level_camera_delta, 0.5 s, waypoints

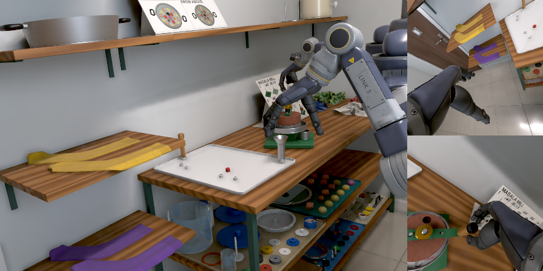R 392 329 1837, 1 100 -1, -69 1 72, 36, tips 15 21 124, 24 72 125, 7 72 125, -10 40 64, -21 39 57. L 198 259 886, 0 100 0, 94 0 -35, 96, tips 15 12 123, 21 -106 124, 4 -106 125, -13 -107 122, -28 -104 102. Base. Camera 567, -3 27 96, 100 9 0

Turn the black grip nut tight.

R500500501500401502488t500506500i500494500m500494500r500500502l500500502 L500500500 B500500500
